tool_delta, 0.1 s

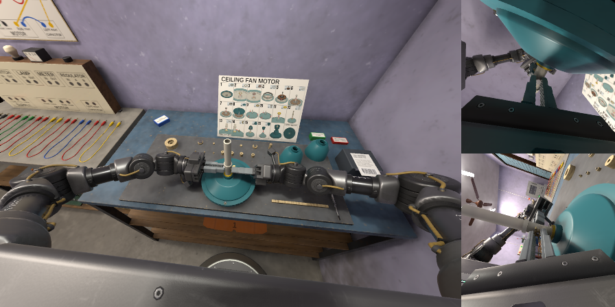R 15 465 312, -100 0 10, 5 87 49, 12. L -33 463 320, 100 -1 -10, 10 19 98, 10. Base. Head 6 50. Camera 588, 0 77 64, 100 0 0

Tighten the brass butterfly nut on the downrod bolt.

R500498501500500550488 L500500501499501566490 B500500500
